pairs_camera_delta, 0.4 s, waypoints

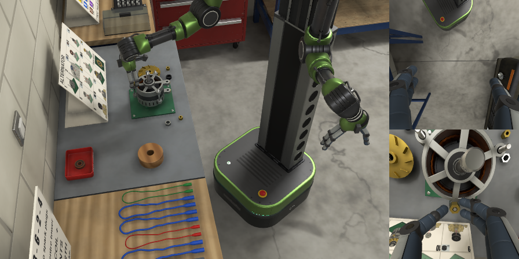R -275 -210 1905, 5 69 72, 38 66 -65, 20, tips 0 -19 145, 12 18 146, -12 18 146. L 525 47 1499, 3 65 76, 100 -6 2, 126, tips 0 75 145, 12 -74 147, -12 -74 147. Base. Camera 1439, -3 -65 -76

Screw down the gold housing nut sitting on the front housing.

R: position x=+0 y=+1 z=+0 rotation rx=-1.5 ry=-38.5 rz=-44.1 grip=+4 thumb thumb_x=+0 thumb_y=-2 thumb_z=+0 index index_x=+0 index_y=+2 index_z=+0 middle middle_x=+0 middle_y=+2 middle_z=+0 | L: position x=+0 y=+0 z=+0 | base forward=+0 left=+0 turn_left=+0.0
